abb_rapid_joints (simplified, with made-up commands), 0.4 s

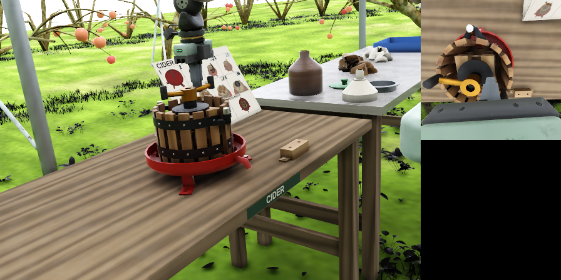R joints -21 48 -5 68 4 63 13, 655 208 226, 1 0 -100, 6 -100 0, 0. Torso joints 559. Base. Camera -138 1055 445, 64 -71 -30, -76 -64 -10
MoveAbsJ [-21.5,48.3,-5.0,68.0,4.1,63.5,12.7], v10, fine, tool0;
g_MoveTo 0.0;
Set_torso [558.7];
Set_base [0.0,0.0,0.0];

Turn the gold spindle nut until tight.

MoveAbsJ [-27.4,44.1,-4.8,76.2,3.6,59.8,18.4], v200, fine, tool0;
Set_base [0.0,-0.1,0.0];
